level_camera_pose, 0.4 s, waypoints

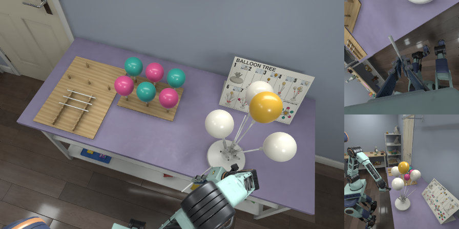R 160 1056 265, -50 84 20, 70 53 -48, 5. Base. Camera 1225, 4 87 49, 100 -5 0
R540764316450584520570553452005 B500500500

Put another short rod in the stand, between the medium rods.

R577757321454579540573560467000
